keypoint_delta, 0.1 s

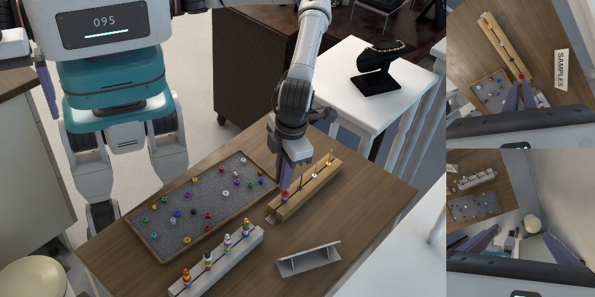R -378 583 643, 0 100 0, -95 0 -30, 128. L 140 857 728, -1 100 0, 35 0 -94, 11. Camera 966, 0 72 70, 100 0 0

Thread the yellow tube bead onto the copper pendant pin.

R500500500500500500500500500 L510504499501500505503500496
